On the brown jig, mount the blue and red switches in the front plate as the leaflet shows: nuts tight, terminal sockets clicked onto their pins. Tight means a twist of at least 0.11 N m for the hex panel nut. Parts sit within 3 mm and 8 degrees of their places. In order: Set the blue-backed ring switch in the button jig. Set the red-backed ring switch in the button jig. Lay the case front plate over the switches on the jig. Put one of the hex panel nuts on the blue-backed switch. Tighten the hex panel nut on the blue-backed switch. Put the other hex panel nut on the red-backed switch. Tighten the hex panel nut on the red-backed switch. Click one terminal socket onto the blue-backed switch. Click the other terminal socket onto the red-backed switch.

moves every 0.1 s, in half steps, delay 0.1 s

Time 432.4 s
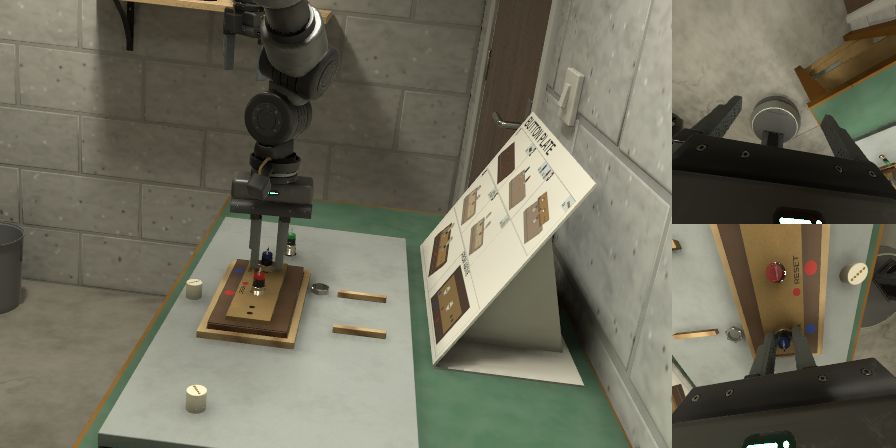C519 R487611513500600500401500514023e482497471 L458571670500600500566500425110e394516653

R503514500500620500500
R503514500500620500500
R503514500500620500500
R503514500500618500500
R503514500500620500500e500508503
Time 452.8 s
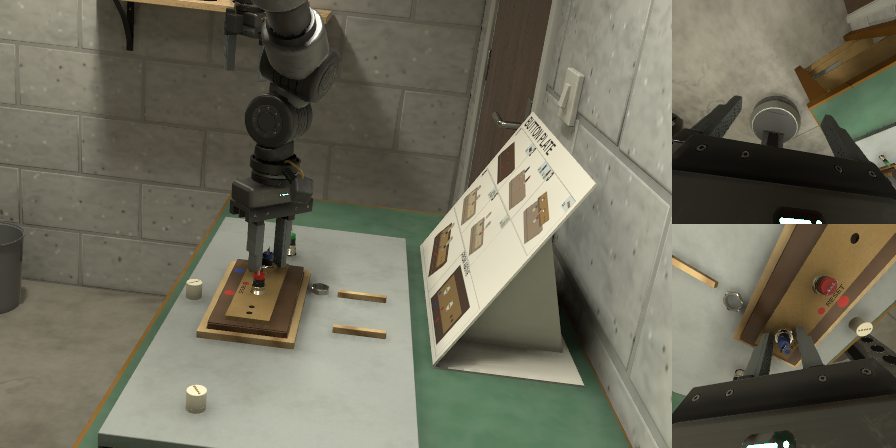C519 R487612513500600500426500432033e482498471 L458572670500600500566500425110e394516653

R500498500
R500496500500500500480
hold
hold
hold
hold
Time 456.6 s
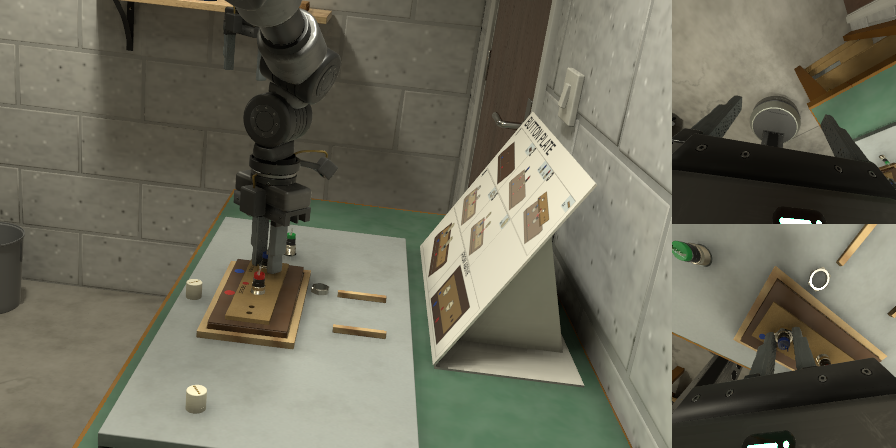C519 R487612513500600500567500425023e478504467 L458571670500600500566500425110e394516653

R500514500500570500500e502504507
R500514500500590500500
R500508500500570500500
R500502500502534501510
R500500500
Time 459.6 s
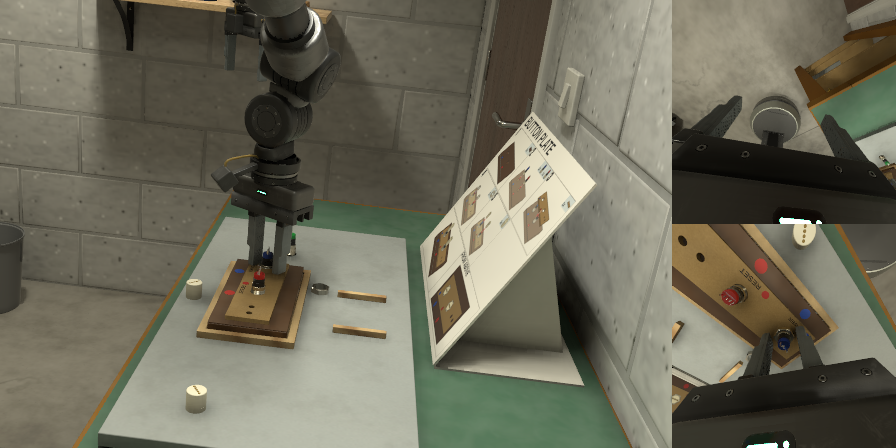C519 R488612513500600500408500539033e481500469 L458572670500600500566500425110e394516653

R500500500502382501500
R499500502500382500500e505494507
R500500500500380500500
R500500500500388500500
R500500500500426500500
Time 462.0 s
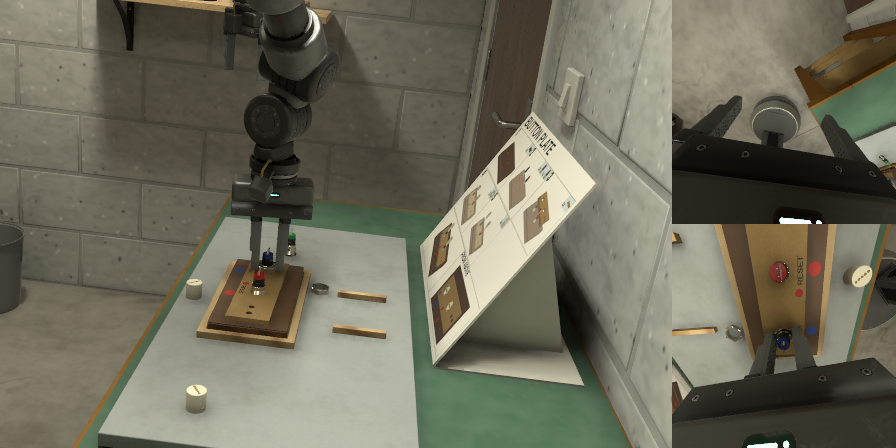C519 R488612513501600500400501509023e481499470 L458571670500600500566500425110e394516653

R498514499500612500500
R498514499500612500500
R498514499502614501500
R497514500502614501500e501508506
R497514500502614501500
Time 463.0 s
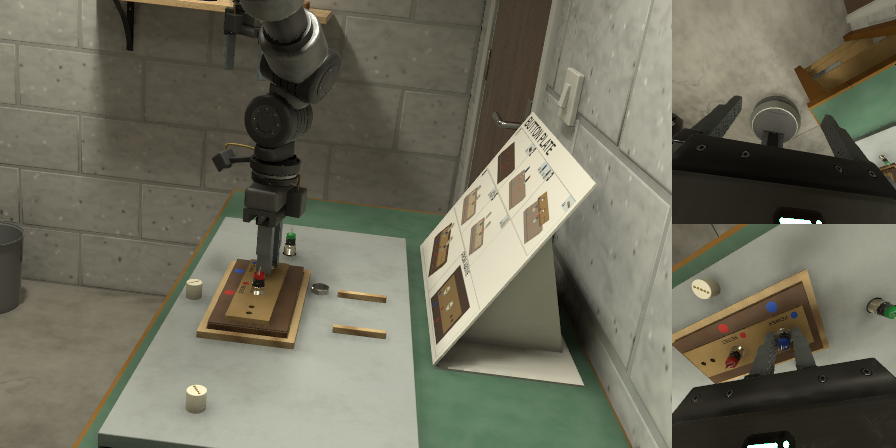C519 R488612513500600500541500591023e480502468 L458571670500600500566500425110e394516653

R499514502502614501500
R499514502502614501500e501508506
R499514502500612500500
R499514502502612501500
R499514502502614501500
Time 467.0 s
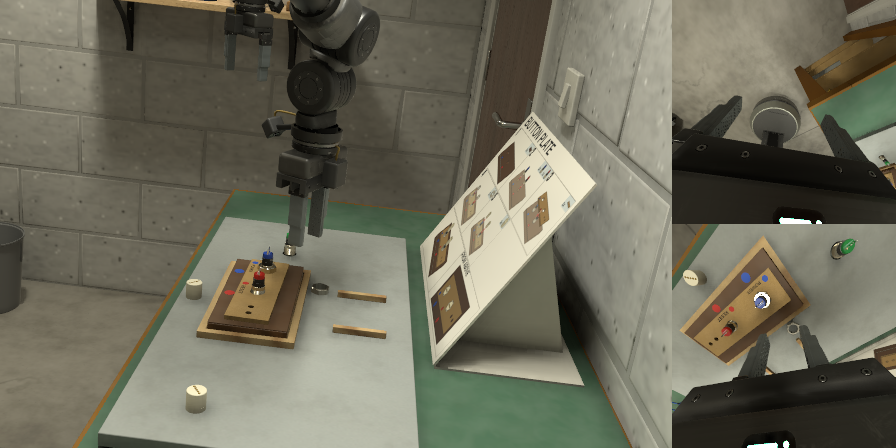C519 R501600513499600500534500594042e480497467 L458572670500600500566500425110e394516653

R516502500501414498500e506492508
R514502501500418500500
R514504501500434500500
R513506500500450500500
R513512500500470500500
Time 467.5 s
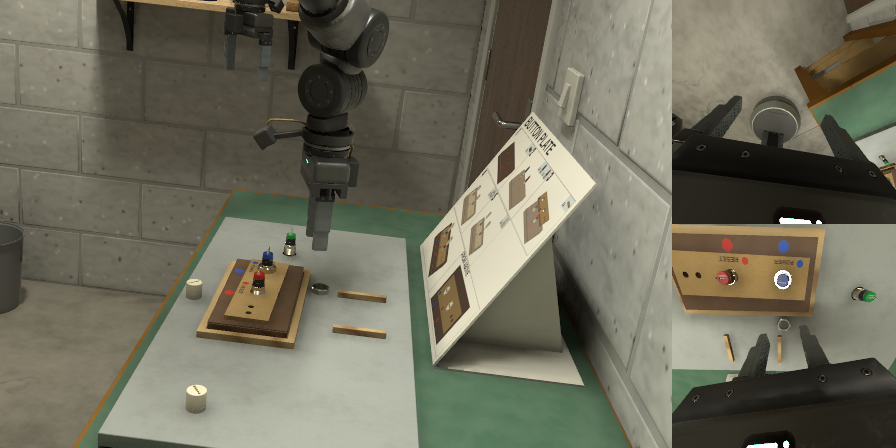C519 R505601513500600500473500596042e482496469 L458572670500600500566500425110e394516653

R513518500500484500500
R511532499
R508540499
R503530500
hold
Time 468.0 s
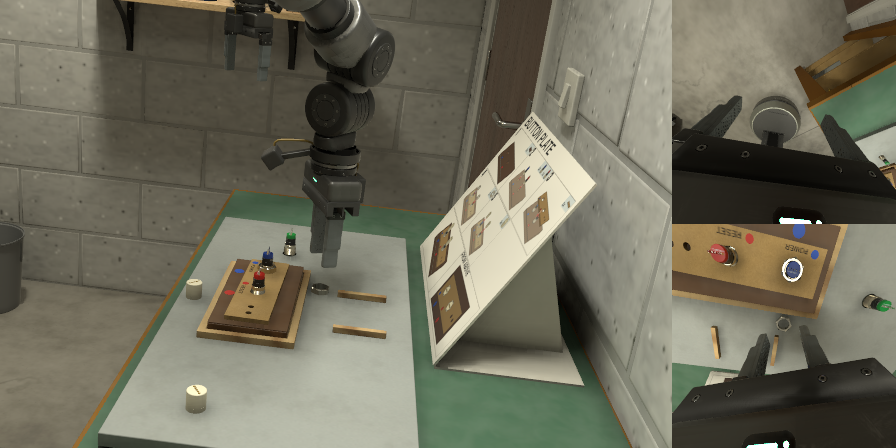C519 R507608513499600500466500594042e483500473 L458572670500600500566500425110e394516653

hold
R498500499
hold
R500512500
R499532502500496500500
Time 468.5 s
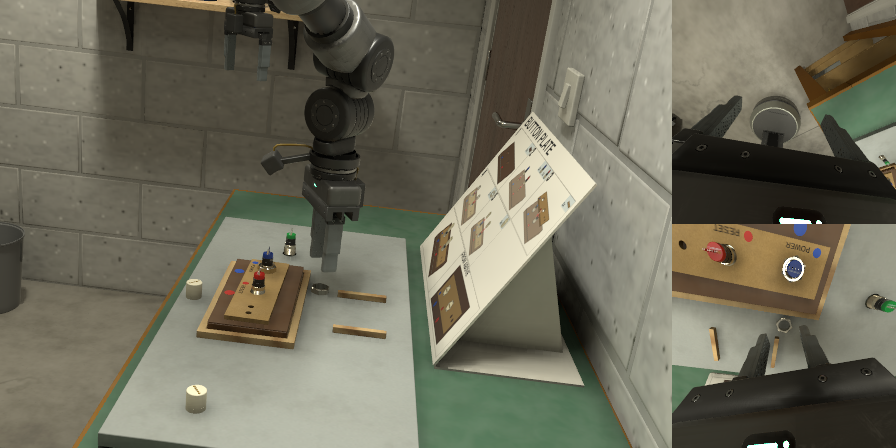C519 R507609513500600500466500594042e483500473 L458571670500600500566500425110e394516653

R500550500
R500552500501496498500
R500538500500498497471
R498520499
hold
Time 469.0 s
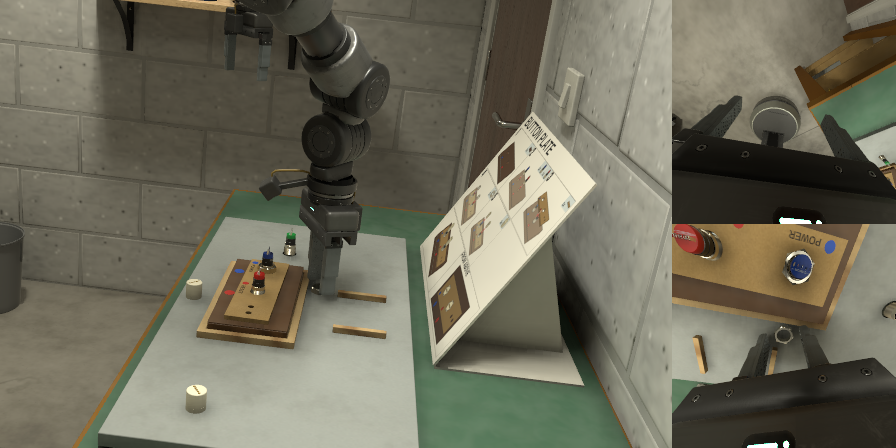C519 R507617514500600501463499593032e483505476 L458571670500600500566500425110e394516653

R502514491497500500500
hold
hold
R507498482 L505498494
R507472482
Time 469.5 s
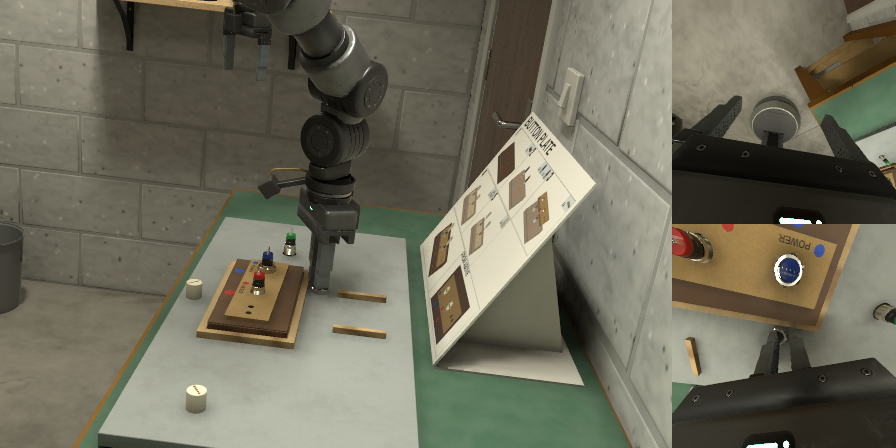C519 R507617514499600501463499593013e483505476 L458571670500600500566500425110e394516653

R503442493 L504500498
R497418500
R490420497498498499500
R484442492500496500500
R481466485500484500500
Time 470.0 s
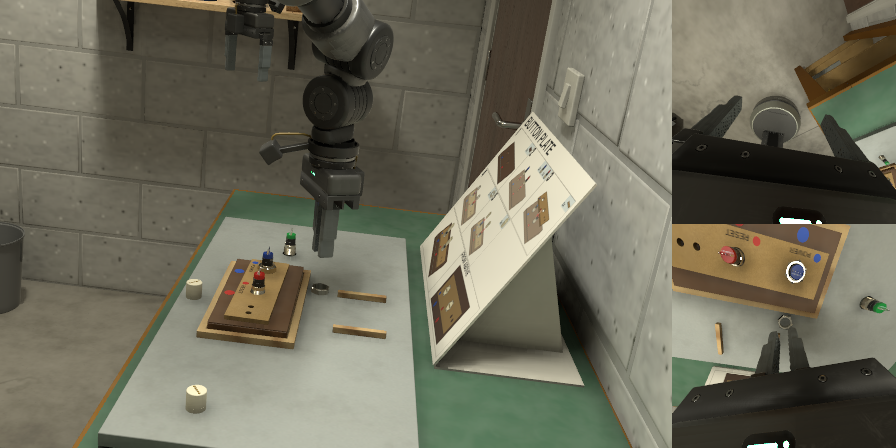C519 R506601512501600500462500593013e481497468 L458571670500600500566500425110e394516653

R482482480499464502500
R481490479499444502500
R476494478499428502500
R472494477500420500500
R468494476500416500500
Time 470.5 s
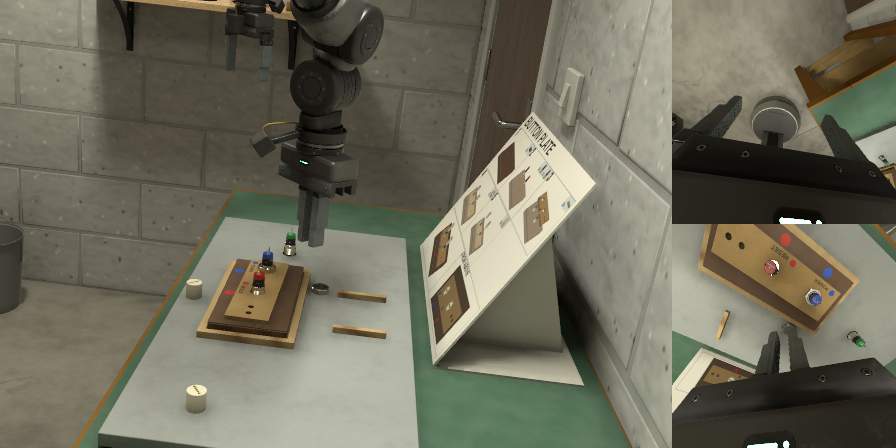C519 R501598507500600500424500565013e478494463 L458572670500600500566500425110e394516653

R469496475500414500500
R470496473500414500500
R473496473500414500500
R472496474500416500500
R471496476500416500500
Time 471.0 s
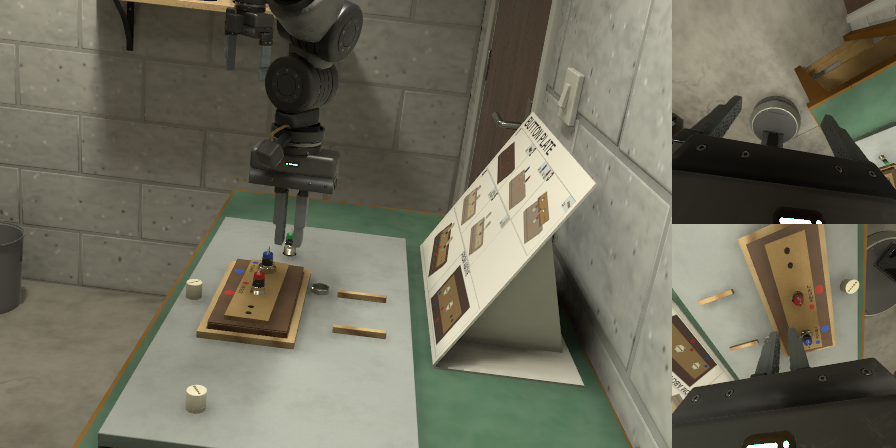C519 R493597501501600500400501498013e474491456 L458572670500600500566500425110e394516653

R469496475500420500500
R471496476500434500500
R473496476499454502500
R480498481499474502500
hold
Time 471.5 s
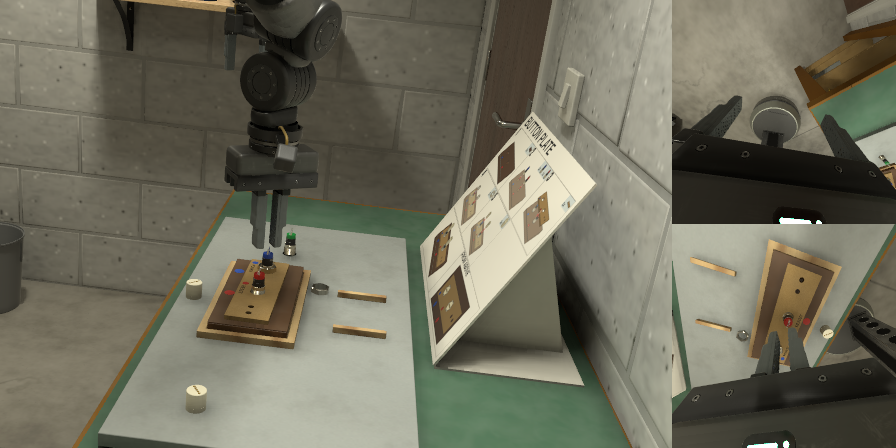C519 R487597495500600500413500451013e469488451 L458571670500600500566500425110e394516653

hold
hold
R510500510502510501519
R519500518502524501500
R525500523500544500500
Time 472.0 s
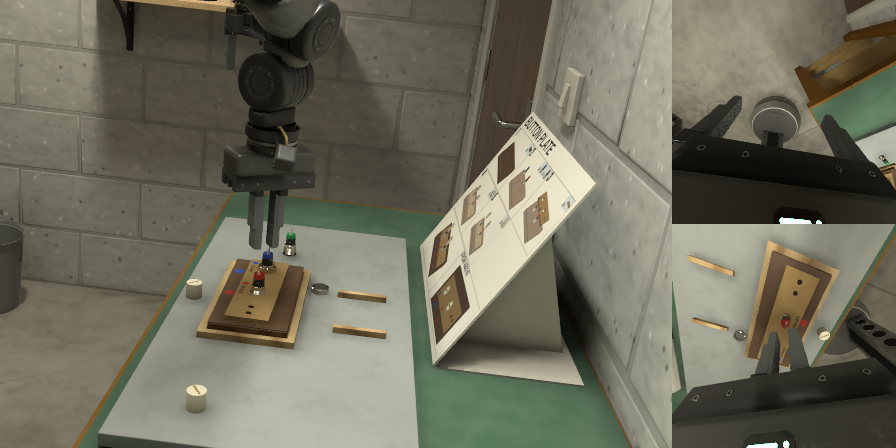C519 R488597496500600500410500456016e470489452 L458571670500600500566500425110e394516653

R527502524500562500500
R527502524500576500500e519504521
R525502523500584500500e519504524
R525500523500586500500
R524502522500586500500
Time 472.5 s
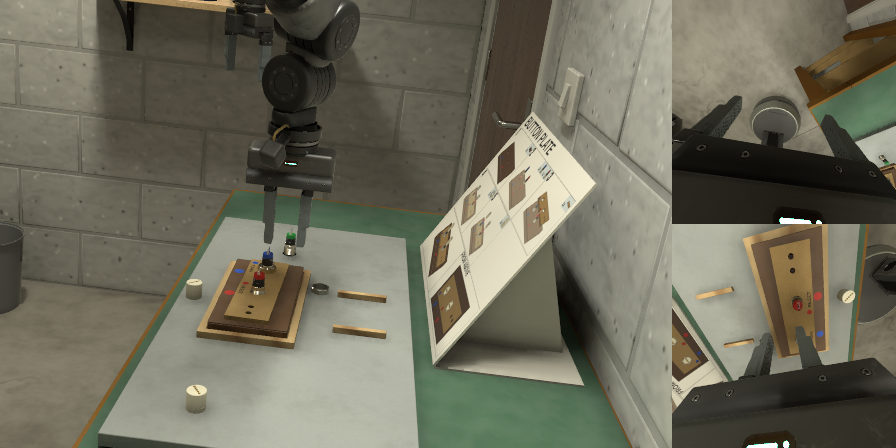C519 R495597502500600500402500518032e475491457 L458572670500600500566500425110e394516653

R525502523498584499500
R527502524498586499500
R527500524500586500500
R526500521500586500500
R524502522500584500500
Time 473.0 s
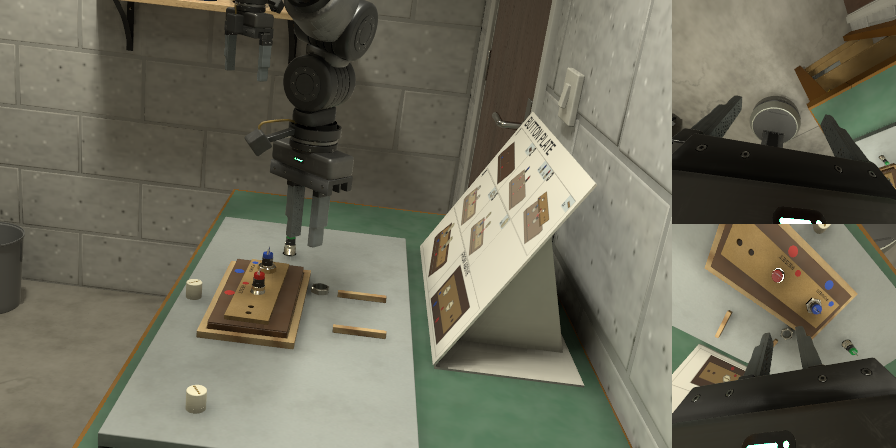C519 R501597507500600500438500578032e478493463 L458572670500600500566500425110e394516653

R522506520500580500500
R519508518500566500500
R517512517500548500500
R516522515500528500500e514510527
R514532514
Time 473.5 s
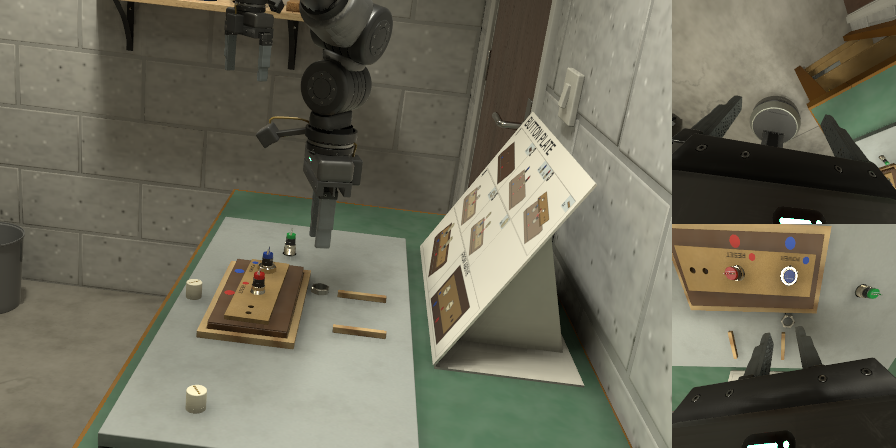C519 R506600512499600500483500599032e481496468 L458571670500600500566500425110e394516653

R511540509
R506542505
R502530501
hold
hold
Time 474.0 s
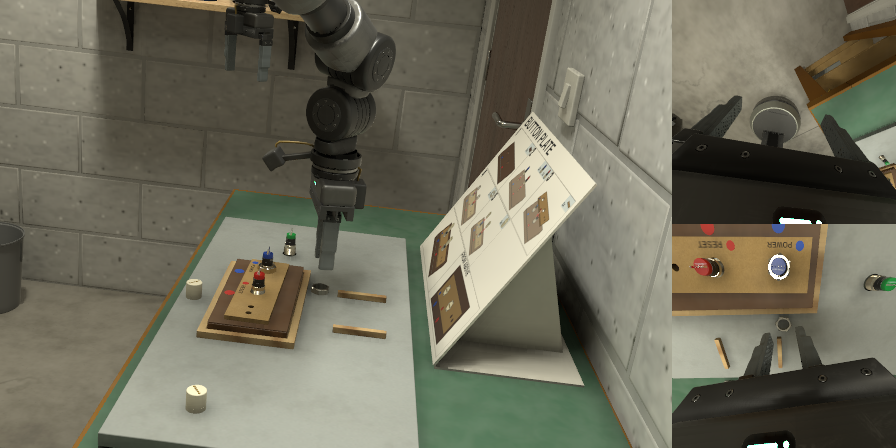C519 R508608513499600500484500599032e483500473 L458572670500600500566500425110e394516653

hold
hold
hold
R500518500
R498534499498500499500
R498542499
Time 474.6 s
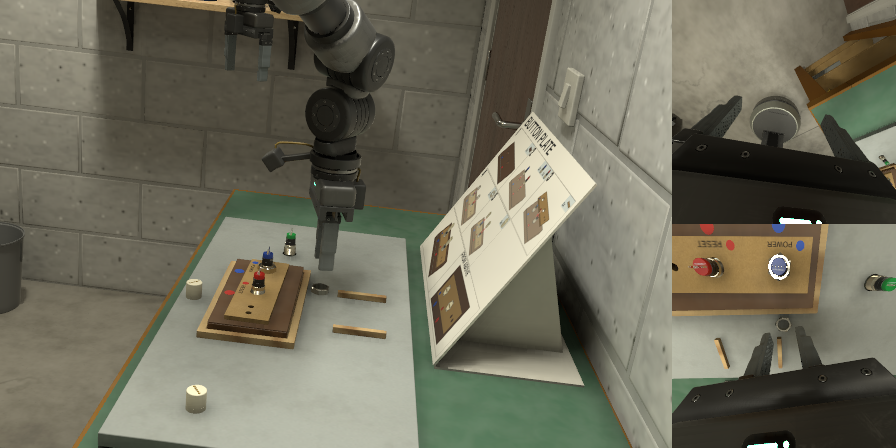C519 R507610513500600500484500599032e483502474 L458572670500600500566500425110e394516653

R500536500
R500530500
R499524502
R500514500
R500506500
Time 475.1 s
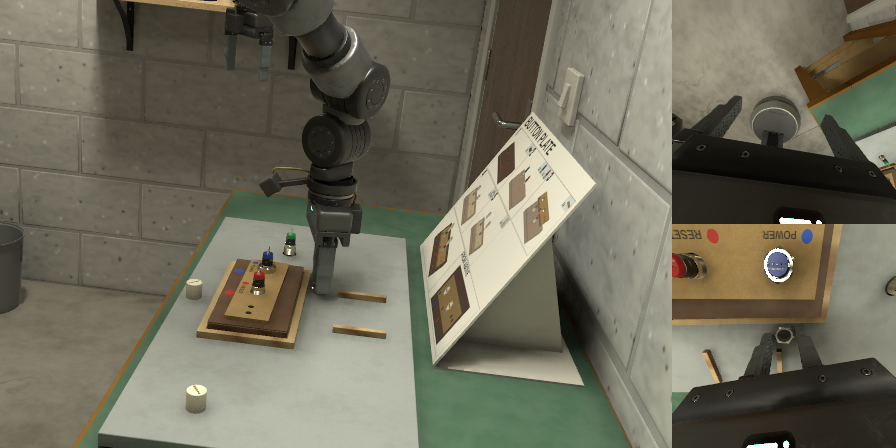C519 R507618513500600500484500599032e483506476 L458572670500600500566500425110e394516653

hold
R500500500500500500481
hold
hold
hold
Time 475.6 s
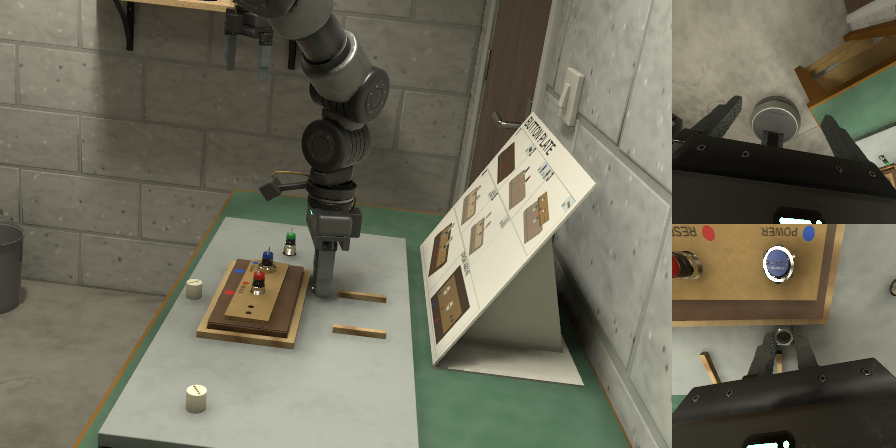C519 R508619513500600500484500599023e483506476 L458572670500600500566500425110e394516653

hold
hold
R497468500
R497436500
R497414497
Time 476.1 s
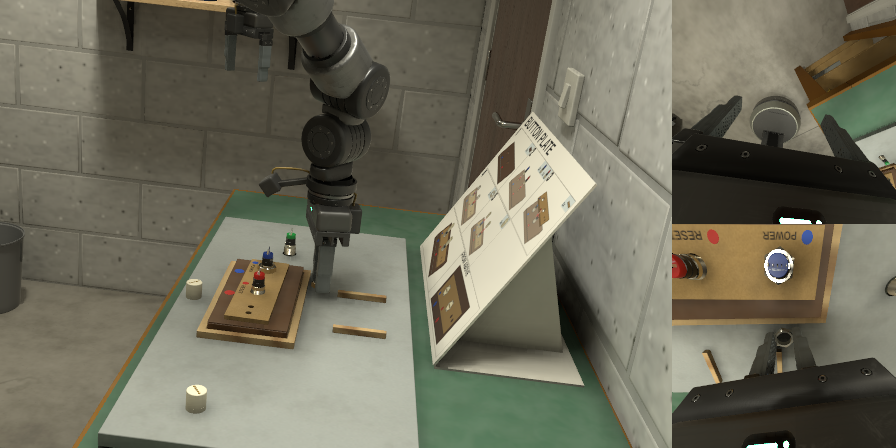C519 R508613513501600500484500599024e483503474 L458572670500600500566500425110e394516653

R492418494
R488438490502496501500
R483462486502486501500
R480480484500464500500 L500500500
R478486482500442500500
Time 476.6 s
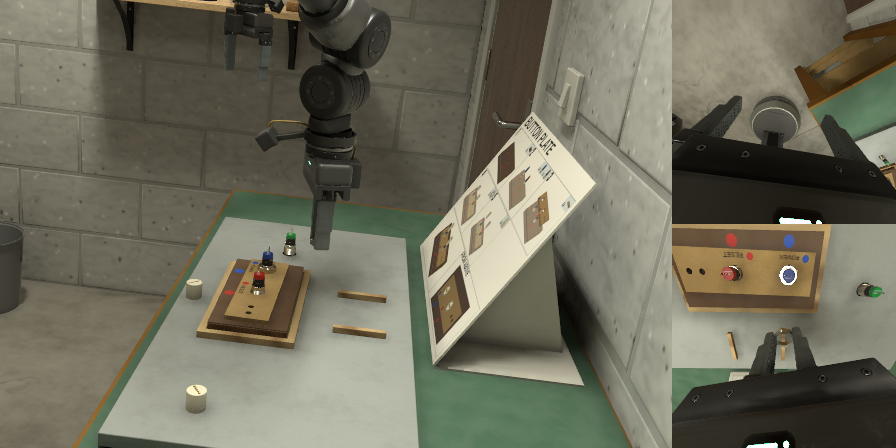C519 R504599510501600500474500597024e480495466 L458572670500600500566500425110e394516653

R475492480499424502500
R473494476500414500500
R471496476500410500500
R472496474500408500500
R472496474500408500500
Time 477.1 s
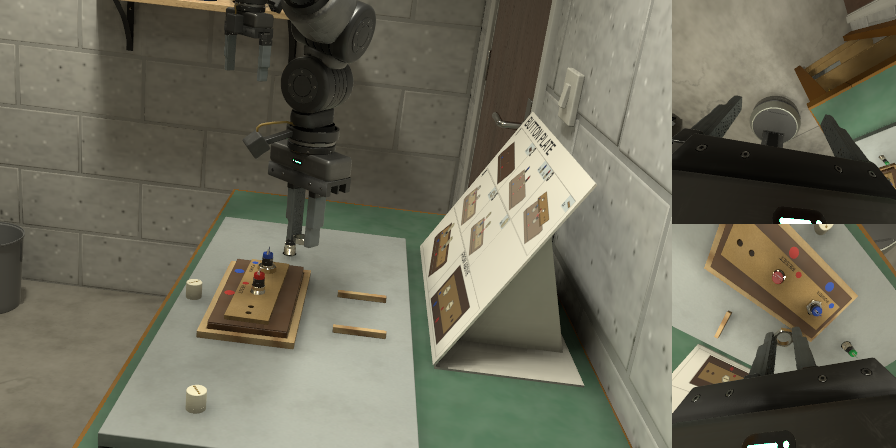C519 R498598505500600500417500556024e476493460 L458571670500600500566500425110e394516653

R472496474500406500500
R471496476500406500500
R471496476500408500500
R471496476500410500500
R471496476500418500500
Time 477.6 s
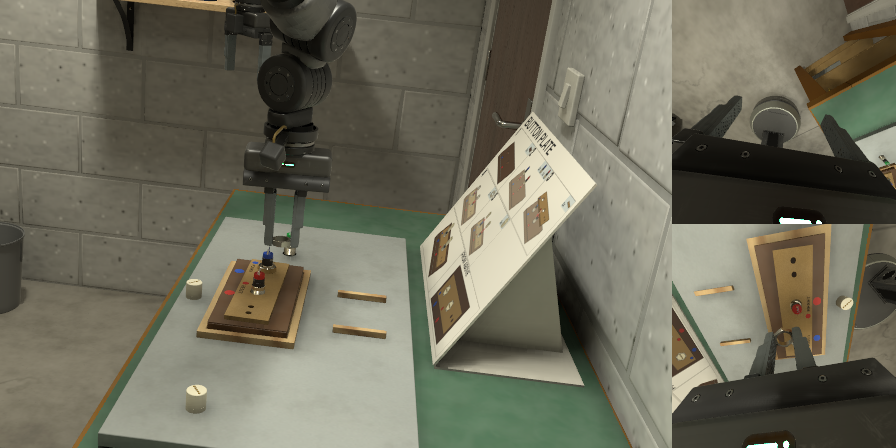C519 R491597499500600500402500481024e472490454 L458572670500600500566500425110e394516653

R474496479500438500500
R474498479500460500500
R483498486
R492498494500494500500
hold
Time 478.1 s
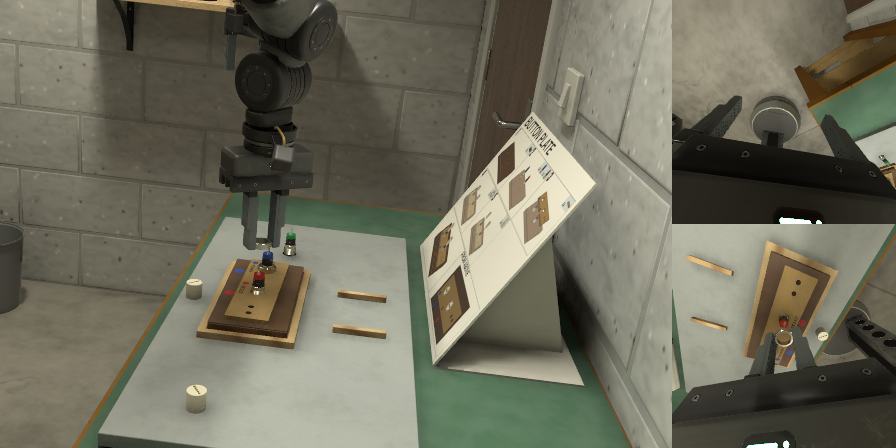C519 R486596495500600500413500451024e469488450 L458571670500600500566500425110e394516653

hold
R502520501
R502542501
R502556501
R502554501e521520528
R500542500e517516524
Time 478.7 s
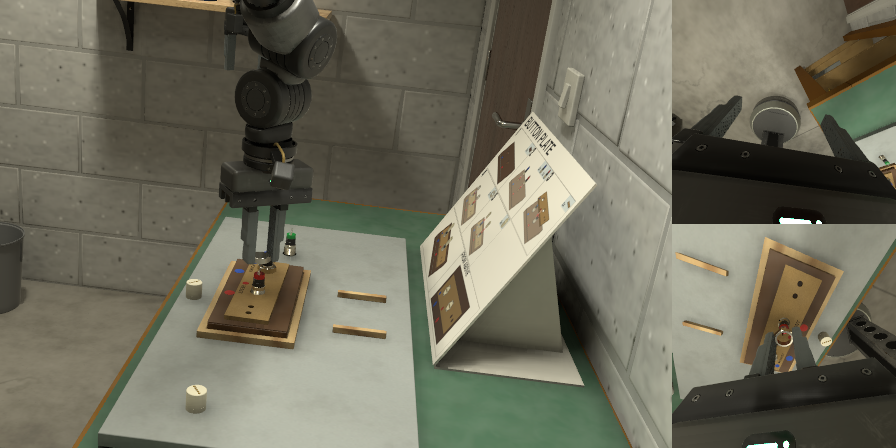C519 R487604495500600500413500451024e472492454 L458571670500600500566500425110e394516653

R499530502
R497522500
R497518500
R500512500
hold
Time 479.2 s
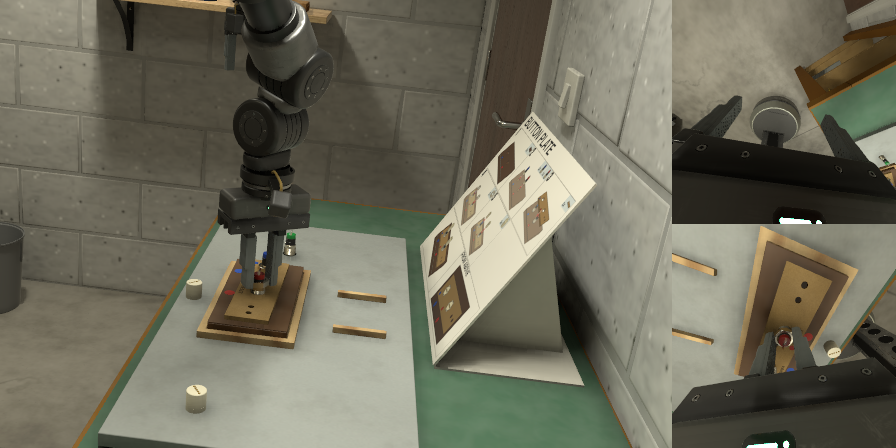C519 R486611495500600500413500451024e474494457 L458571670500600500566500425110e394516653

hold
hold
R501506498
R501502498
hold
